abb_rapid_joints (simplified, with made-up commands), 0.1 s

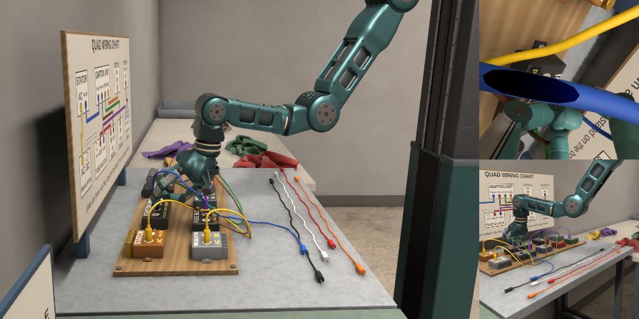R joints -16 27 73 -2 -94 22, 631 116 960, 72 -7 -69, 69 -7 72, 10, tips 0 15 131, 11 6 151, -11 6 151. Torso joints 811. Base. Camera 551 1150 1310, -10 -97 -24, -100 9 3
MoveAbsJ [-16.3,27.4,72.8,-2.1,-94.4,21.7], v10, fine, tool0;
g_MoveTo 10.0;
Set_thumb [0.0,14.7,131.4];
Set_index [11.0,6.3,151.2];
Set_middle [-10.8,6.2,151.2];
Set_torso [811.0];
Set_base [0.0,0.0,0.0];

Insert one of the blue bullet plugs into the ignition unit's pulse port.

MoveAbsJ [-16.3,27.3,71.8,-2.0,-93.4,21.7], v40, fine, tool0;
g_MoveTo 0.0;
Set_thumb [0.0,14.8,131.3];
Set_index [-5.3,-2.7,140.5];
Set_middle [5.4,-2.3,140.8];
